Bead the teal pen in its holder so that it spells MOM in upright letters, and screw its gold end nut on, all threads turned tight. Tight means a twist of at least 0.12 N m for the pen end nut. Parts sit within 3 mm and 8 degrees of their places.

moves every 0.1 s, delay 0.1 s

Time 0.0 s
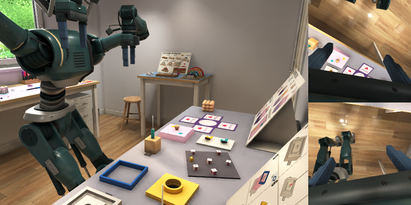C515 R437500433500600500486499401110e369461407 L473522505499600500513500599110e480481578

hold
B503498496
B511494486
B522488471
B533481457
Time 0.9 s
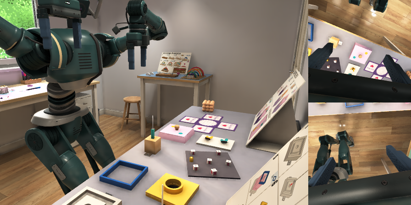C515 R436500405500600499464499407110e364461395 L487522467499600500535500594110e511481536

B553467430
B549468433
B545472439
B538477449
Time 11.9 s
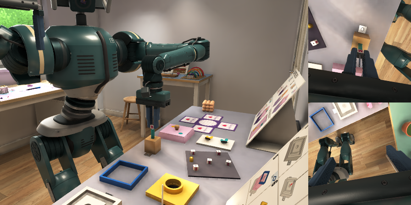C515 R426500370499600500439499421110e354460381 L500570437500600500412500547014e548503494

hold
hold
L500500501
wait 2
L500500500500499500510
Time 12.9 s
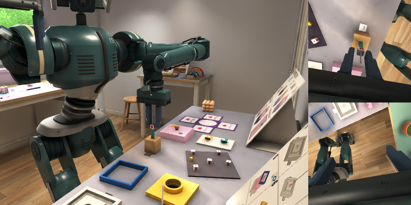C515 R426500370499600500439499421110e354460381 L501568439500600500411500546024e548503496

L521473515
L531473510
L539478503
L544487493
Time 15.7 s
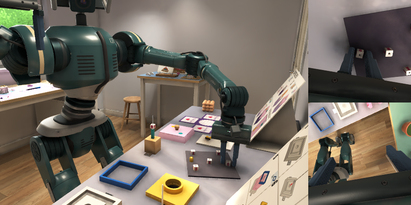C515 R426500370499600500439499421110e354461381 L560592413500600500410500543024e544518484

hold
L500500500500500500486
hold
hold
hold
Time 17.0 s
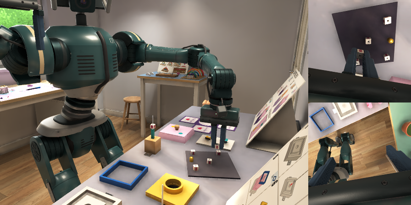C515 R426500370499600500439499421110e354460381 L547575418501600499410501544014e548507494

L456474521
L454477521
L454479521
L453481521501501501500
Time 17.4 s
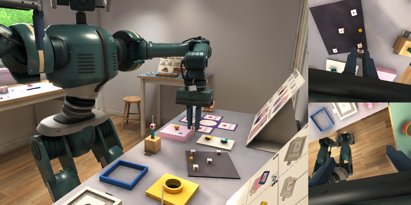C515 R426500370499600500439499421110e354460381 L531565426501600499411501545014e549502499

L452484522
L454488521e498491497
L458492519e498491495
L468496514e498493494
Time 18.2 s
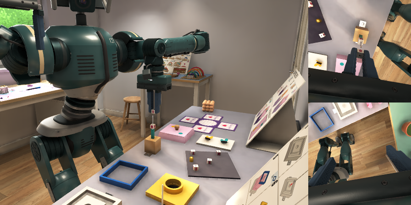C515 R426500370499600500439499421110e354460381 L501557440500600500411500546014e548496498

hold
hold
L500501498
L499502496
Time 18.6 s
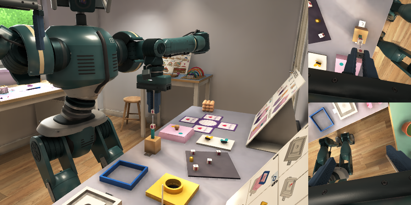C515 R426500370499600500439499421110e354460381 L501557440500600500411500547014e548496498

L498502495
L498503495
L499504497
L500505499
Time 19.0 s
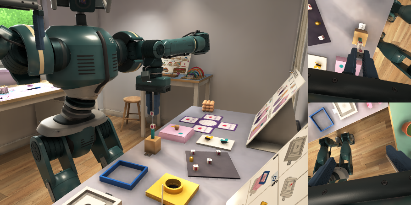C515 R426500370499600500439499421110e354460381 L500558438500600500412500547014e547497495

L500505500
L500506500
L500506500
L500505500
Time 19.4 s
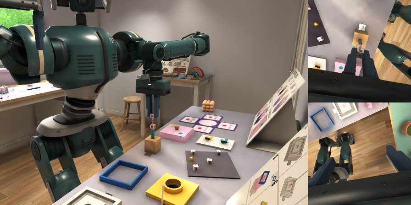C515 R426500370499600500439499421110e354460381 L500560437500600500412500547014e547498495

L500505500
L500506500
L500506500
L500505501
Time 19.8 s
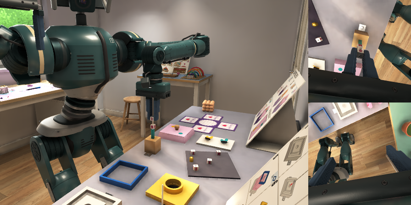C515 R426500370499600500439499421110e354460381 L500563438500600500412500547014e548500495

L500505500
L500506500
L500506500
L500505500
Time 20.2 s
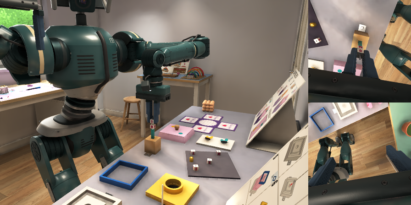C515 R426500370499600500439499421110e354460381 L500565438500600500412500547014e548501495

L500504500
L500503500
hold
hold
L500500500
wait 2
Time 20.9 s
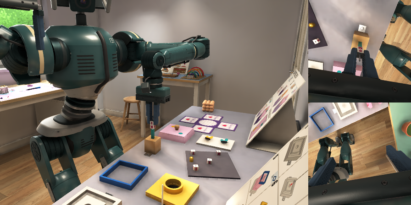C515 R426500370499600500439499421110e354460381 L500566438500600500412500547014e548502495

hold
L500501500500500500510
L501501501
L503496505
L506489509
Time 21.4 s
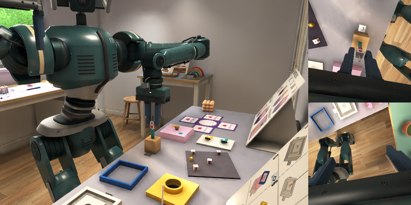C515 R426500370499600500439499421110e354460381 L500567438500600500412500547024e548502495

L513481514
L521476518
L531479517501498500500
L540487511501496500500
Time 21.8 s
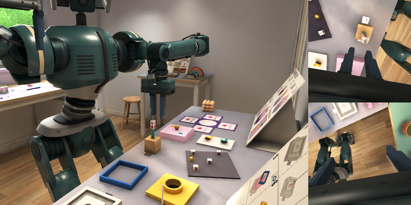C515 R426500370499600500439499421110e354460381 L506559443500600499411500547024e549499505

L545499503500494500500
L546509495500492500500
L545517490500491500500
L542522486500491499500e501507498
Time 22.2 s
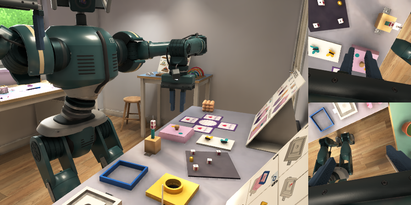C515 R426500370499600500439499421110e354460381 L524558445499600500408499539024e549500516

L539525484500491499500
L537527482500491499500
L535530480500491500500
L533531480499491500500
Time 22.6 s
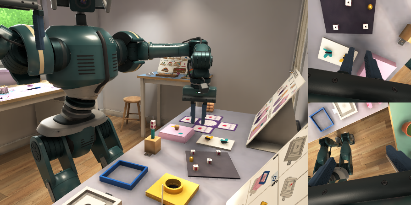C515 R426500370499600500439499421110e354460381 L542569439500600501403500525024e550504513

L529530482499491499500
L524528484500492499500
L516522487500493500500
L509515492499493500500
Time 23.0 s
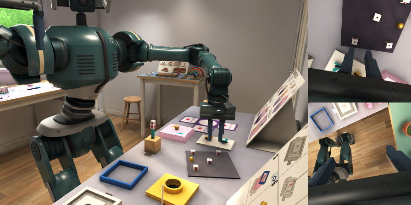C515 R426500370499600500439499421110e354460381 L556583431500600501401499511024e549512503

L503507496
L500502499
L500500500500500499500
L500500500
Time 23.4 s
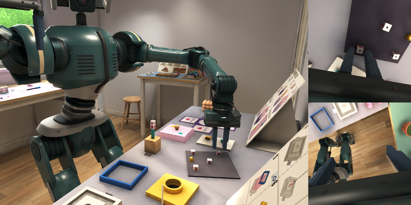C515 R426500370499600500439499421110e354460381 L557586430500600500400500506024e549513502

hold
L499501500
L500505500
L500510501
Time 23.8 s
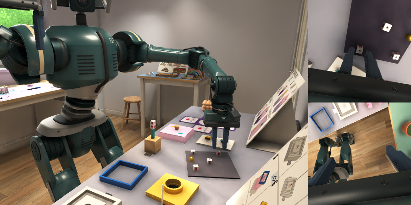C515 R426500370499600500439499421110e354460381 L557586430500600500400500506024e549513502

L500512501
L500511500500499500500
L500507500
L500504500500500500486
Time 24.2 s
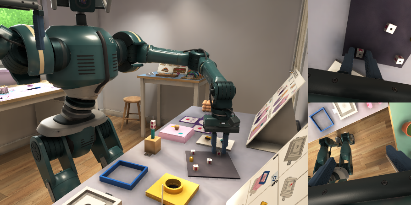C515 R426500370499600500439499421110e354460381 L557591430500600500400500506024e549515502

L500502500
L500501500
hold
L500499500500499500500
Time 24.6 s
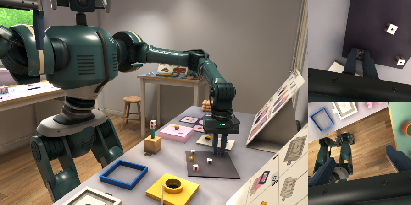C515 R426500370499600500439499421110e354460381 L557591430500600500400500506014e548516501

L498493501500493500500
L495484501500487500500
L486474502500484500500
L476466503500483501500
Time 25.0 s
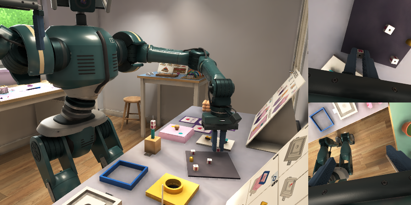C515 R426500370499600500439499421110e354460381 L554585430501600500401501489014e549513503

L468465505500481501500e502480509
L462467507500480500500
L458469507501479500500
L457472507501479501500
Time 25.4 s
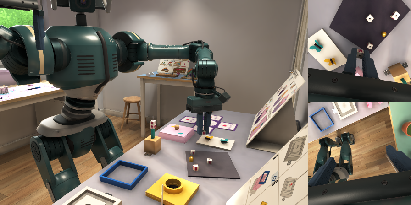C515 R426500370499600500439499421110e354461381 L540572432501600500406501465014e549506506

L455475507500479501500
L453477507500479501500
L452480508500479501500
L452483508500479501500
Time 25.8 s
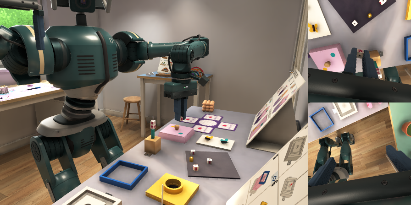C515 R426500370499600500439499421110e354460381 L518560436500600500425500434014e549500504

L454489507501480500500
L458494506501481500500
L468498504500483501500
L479500503500485501500e497494489
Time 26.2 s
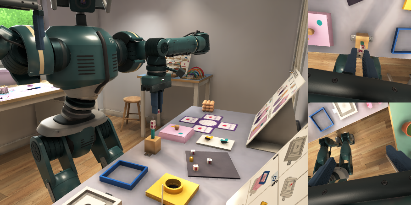C515 R426500370499600500439499421110e354460381 L502556438501600500444501417014e548497498

L490501502500490501500
hold
hold
hold
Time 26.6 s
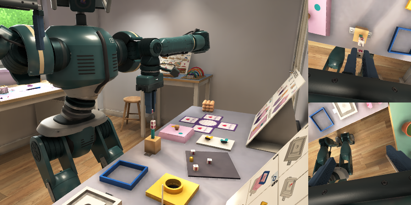C515 R426500370499600500439499421110e354460381 L498556439500600500454500411014e547496495

hold
L502500498
L503501497
L504502497
L504502497
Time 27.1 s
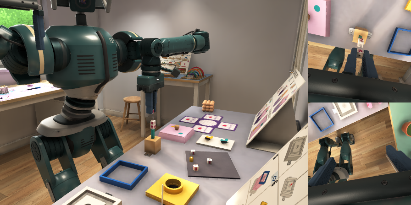C515 R426500370499600500439499421110e354460381 L498556438500600500454500411014e547496495

L504503497
L502504498
L501504499
L500504500
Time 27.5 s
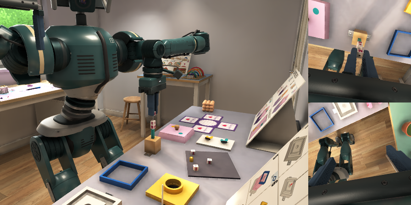C515 R426500370499600500439499421110e354460381 L500558437500600500454500411014e547497495

L500505500
L500505500
L500505501
L499505501
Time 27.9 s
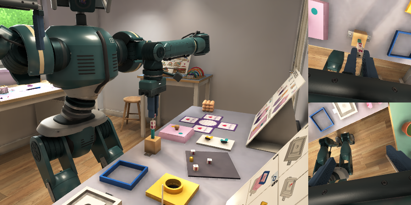C515 R426500370499600500439499421110e354460381 L500560437500600500454500411014e547498495

L499505501
L499505500
L500505500
hold
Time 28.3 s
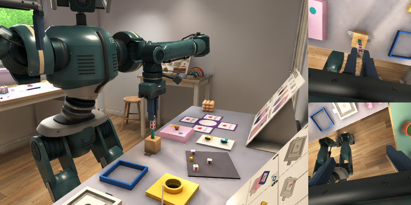C515 R426500370499600500439499421110e354460381 L500562437500600500454500411014e547499495

L500501500
L500501500
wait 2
L500501500500500500510
L501501500
L506499497
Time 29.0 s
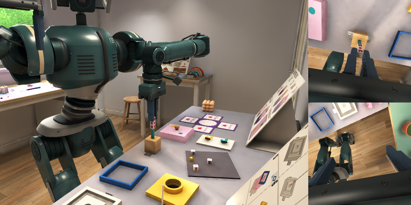C515 R426500370499600500439499421110e354460381 L500563437500600500454500411014e547500495

L513497493
L523501487
L530508482499499500500
L534517479500497500500
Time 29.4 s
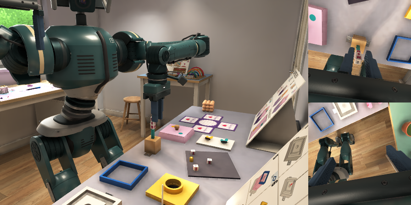C515 R426500370499600500439499421110e354460381 L505563434500600500454500411024e548500496

L536523478500495500500
L535527478499494499500
L533529480499494499500
L529529482500494500500
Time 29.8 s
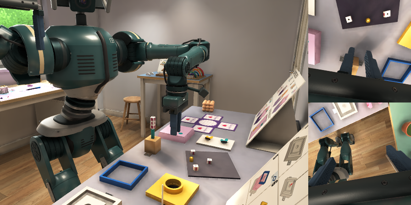C515 R426500370499600500439499421110e354460381 L522574424500600500461500408024e547507493

L524528485500495500500
L515522489499495499500
L508515494499496499500
L503507498e499500496
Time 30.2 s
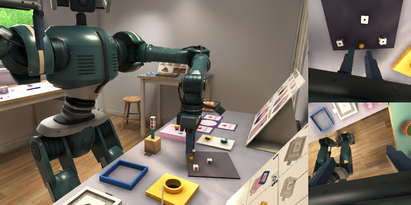C515 R426500370499600500439499421110e354460381 L531584419500600500467500406024e546512490

L501502500500499500500
hold
hold
L500505499500494500500
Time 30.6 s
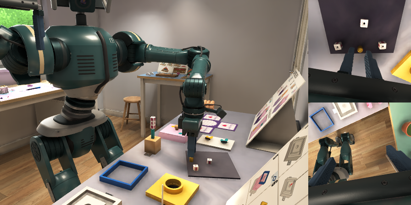C515 R426500370499600500439499421110e354460381 L532586418500600500469500405024e546512490

L500510499500489500500
L500512499500488500500
L500511500500488500500
L499508500
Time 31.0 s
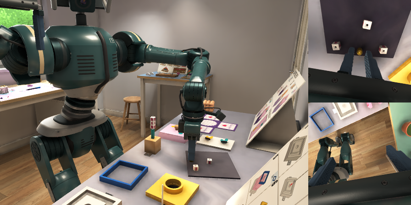C515 R426500370499600500439499421110e354460381 L532589418500600500482500402024e546514489

L500505500500498500500
hold
hold
L500500500500500500476
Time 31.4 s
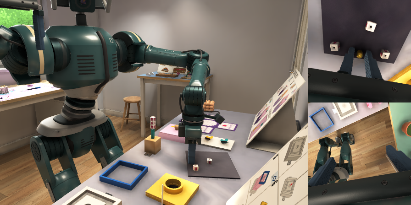C515 R426500370499600500439499421110e354460381 L532592418500600500488500401024e546515489

hold
hold
hold
L500498500500499500500
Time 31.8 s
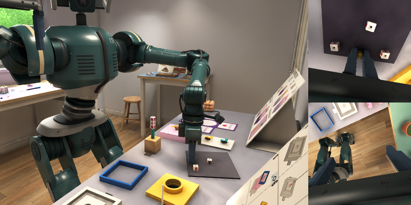C515 R426500370499600500439499421110e354460381 L532592418500600500488500401013e546515489

L499492500499496500500
L497485501499492500500
L492475505500489500500
L487468508501487500500
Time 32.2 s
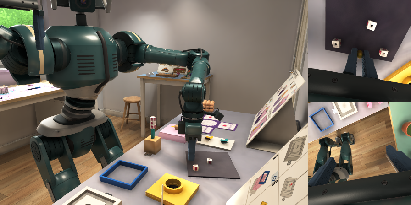C515 R426500370499600500439499421110e354460381 L531588418500600499494499400012e546514490

L481463511500487500500
L475463514500487501500
L472464516501486501500
L469467517501486501500
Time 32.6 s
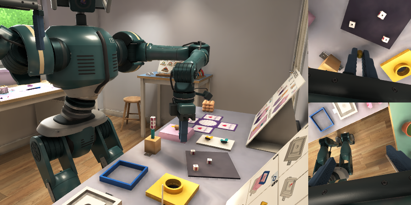C515 R426500370499600500439499421110e354460381 L523573423500600499514499401012e547507493

L467470518500486500500
L465474520500486500500e499481502
L466481519501487501500
L469488517501488501500
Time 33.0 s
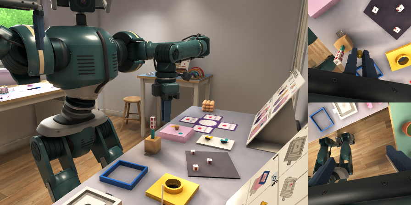C515 R426500370499600500439499421110e354460381 L509559431501600499535499406012e547499495

L476495513500489501500
L484500509500490500500
L492501504500494500500
hold
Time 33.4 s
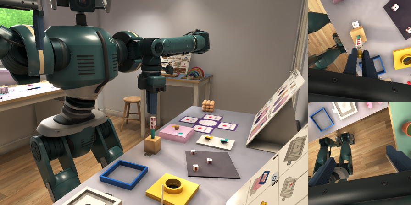C515 R426500370499600500439499421110e354460381 L498556437500600500551499414012e547496493

hold
hold
hold
L502501501
L503502502
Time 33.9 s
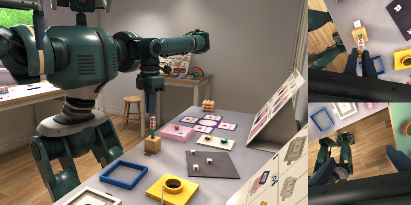C515 R426500370499600500439499421110e354460381 L498556437500600499551499414012e547496493

L503502502
L503501501
L503502501
hold
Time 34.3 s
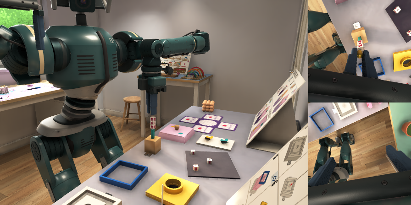C515 R426500370499600500439499421110e354460381 L499557437500600499551499414012e547497495

L501502500
L500503500
hold
L500502500
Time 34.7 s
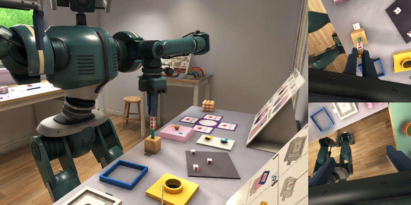C515 R426500370499600500439499421110e354460381 L499558438500600500551500414012e547497495

L500502500
L500500500
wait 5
L500500500501524500500
L500500500501549500500
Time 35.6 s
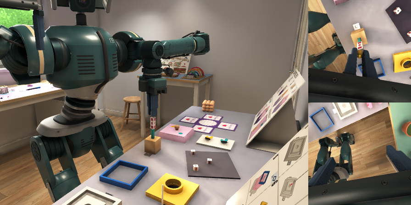C515 R426500370499600500439499421110e354460381 L499558437500600499551499414012e547497495

L500500500500559500500
L500500500500559500500
L500500500500559500500e500501500
L500500500500559499500
